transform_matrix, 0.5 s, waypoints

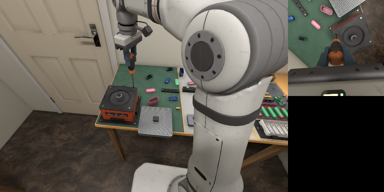R 475 284 266, 0 0 -100, -91 42 0, 31. Base. Head 8 48. Camera 1 160 580, 66 9 -74, 14 -99 0
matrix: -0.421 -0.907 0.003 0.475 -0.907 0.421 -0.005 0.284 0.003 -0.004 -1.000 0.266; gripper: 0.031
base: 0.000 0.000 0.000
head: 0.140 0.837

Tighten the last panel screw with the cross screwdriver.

matrix: -0.999 0.039 0.003 0.478 0.039 0.999 0.001 0.282 -0.003 0.001 -1.000 0.262; gripper: 0.022
